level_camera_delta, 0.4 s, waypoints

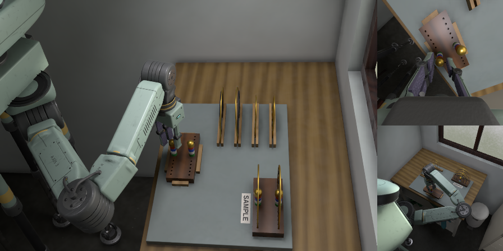R -148 1018 881, 1 100 0, 79 -1 -61, 28. Base. Camera 1126, -7 74 67, 100 10 0

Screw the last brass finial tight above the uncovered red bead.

R500500500500494500485 B500500500
